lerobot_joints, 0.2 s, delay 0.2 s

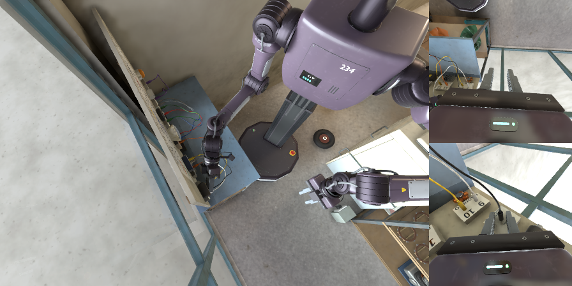R joints -1 -1 7 95 -35 -42 67, 584 -147 212, 71 35 -61, 31 62 72, 24. L joints 63 66 -77 127 -70 -24 115, 406 198 284, 26 -14 -96, 48 88 0, 30. Torso joints 935. Base. Camera 632 -44 1125, -24 -21 -95, -56 83 -4
{"right_j1.pos": -1.2, "right_j2.pos": -1.3, "right_j3.pos": 7.0, "right_j4.pos": 95.4, "right_j5.pos": -34.6, "right_j6.pos": -41.5, "right_j7.pos": 66.9, "right_grip.pos": 22, "left_j1.pos": 62.7, "left_j2.pos": 66.1, "left_j3.pos": -77.1, "left_j4.pos": 126.9, "left_j5.pos": -70.4, "left_j6.pos": -24.0, "left_j7.pos": 114.8, "left_grip.pos": 27, "t1.pos": 935.2, "forward.pos": 0.0, "left.pos": 0.0, "turn_left.pos": 0.0}

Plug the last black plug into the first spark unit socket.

{"right_j1.pos": -8.9, "right_j2.pos": -2.0, "right_j3.pos": 7.6, "right_j4.pos": 108.4, "right_j5.pos": -34.8, "right_j6.pos": -48.5, "right_j7.pos": 70.1, "right_grip.pos": 22, "left_j1.pos": 62.7, "left_j2.pos": 66.2, "left_j3.pos": -77.1, "left_j4.pos": 126.9, "left_j5.pos": -70.4, "left_j6.pos": -24.0, "left_j7.pos": 114.8, "left_grip.pos": 27, "t1.pos": 935.2, "forward.pos": 0.0, "left.pos": 0.0, "turn_left.pos": 0.0}
